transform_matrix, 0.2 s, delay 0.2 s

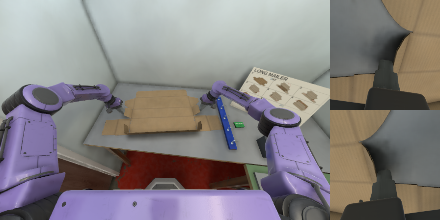R 626 -263 43, -1 32 -95, 5 -95 -32, 0. L 597 302 42, 2 -32 -95, 5 -94 33, 0. Base. Head 0 53. Camera 123 0 687, 61 0 -80, 0 -100 0
right matrix: 0.999 0.049 -0.012 0.626 0.050 -0.945 0.322 -0.263 0.004 -0.322 -0.947 0.043; gripper: 0.000
left matrix: 0.999 0.048 0.019 0.597 0.051 -0.945 -0.324 0.302 0.003 0.325 -0.946 0.042; gripper: 0.000
base: 0.000 0.000 0.000
head: -0.001 0.921

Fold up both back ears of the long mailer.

right matrix: 0.999 0.046 -0.017 0.625 0.050 -0.938 0.344 -0.236 0.000 -0.345 -0.939 0.054
left matrix: 0.999 0.048 0.019 0.600 0.051 -0.939 -0.341 0.251 0.002 0.341 -0.940 0.050
